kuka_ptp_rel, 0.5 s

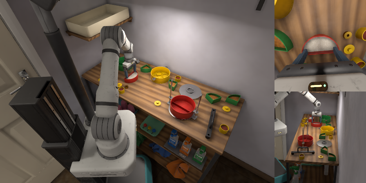R joints -84 46 86 0 48 121, 126 610 51, 0 0 -100, -61 -79 0, 90. Torso joints 433. Base. Camera 236 -379 810, -5 72 -70, 100 0 -7

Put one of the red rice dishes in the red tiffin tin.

PTP_REL {A1 0.03, A2 0.90, A3 -0.08, A4 0.02, A5 -0.74, A6 -0.04}
GRIP(103.1)
